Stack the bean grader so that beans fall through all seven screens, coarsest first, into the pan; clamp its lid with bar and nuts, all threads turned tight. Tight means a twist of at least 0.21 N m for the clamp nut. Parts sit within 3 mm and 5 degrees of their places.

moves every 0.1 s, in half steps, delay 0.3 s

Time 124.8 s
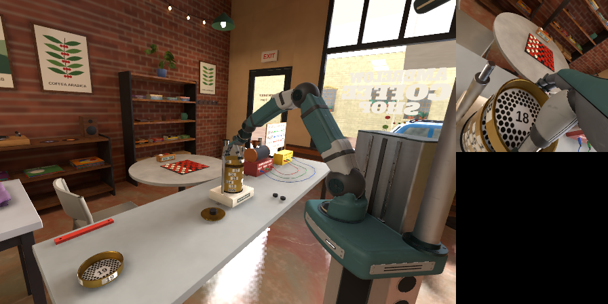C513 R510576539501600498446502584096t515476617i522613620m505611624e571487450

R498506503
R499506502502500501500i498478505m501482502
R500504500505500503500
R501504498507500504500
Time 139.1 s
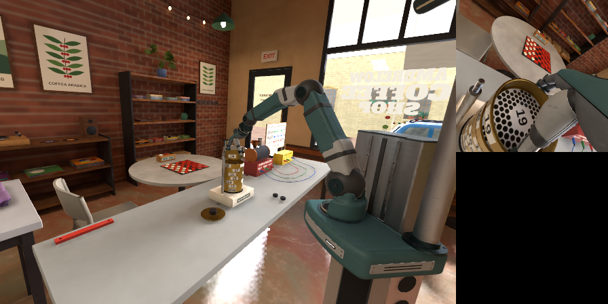C513 R510565539500600499446501584096t517475617i522611621m504610624e574484446

hold
hold
hold
hold
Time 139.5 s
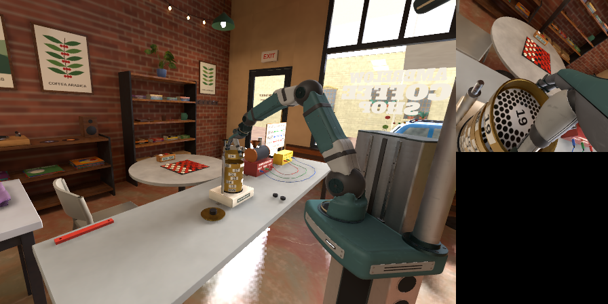C513 R510565539500600500446500584096t517475617i522611621m504610624e574484447

R502510501
R503520502498500499500
R501522503495500497500
R499518502495500497500
R500514500497500498500
R500512500
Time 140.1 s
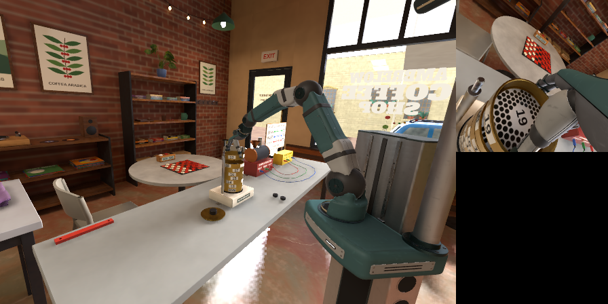C513 R510568540501600499446501584096t517475617i522611621m504610624e573485448

R499508502
R498506503
R499504502502500501500
R500506500503500502500
